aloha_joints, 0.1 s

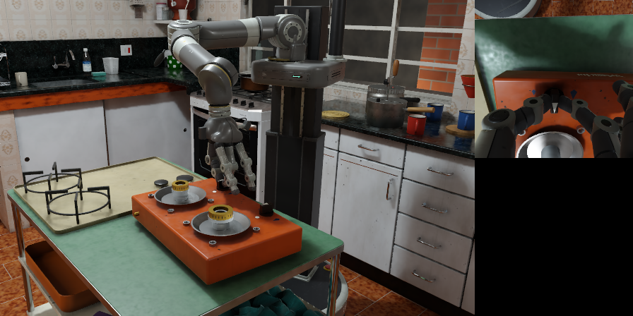R joints 45 91 78 98 114 -88 -163, 633 61 108, 3 7 -100, 46 88 8, 6, tips 0 -14 174, 30 96 176, 0 15 177, -30 107 171. Torso joints 948. Base. Camera 1651 639 545, -84 -44 -31, -47 88 1
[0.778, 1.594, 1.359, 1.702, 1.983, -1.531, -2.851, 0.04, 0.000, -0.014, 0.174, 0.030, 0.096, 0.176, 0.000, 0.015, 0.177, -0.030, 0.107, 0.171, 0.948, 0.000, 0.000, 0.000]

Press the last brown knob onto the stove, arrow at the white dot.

[0.778, 1.593, 1.360, 1.702, 1.983, -1.531, -2.852, 0.26, 0.000, -0.052, 0.185, 0.030, 0.092, 0.178, 0.000, 0.038, 0.185, -0.030, 0.098, 0.176, 0.948, 0.000, 0.000, 0.000]
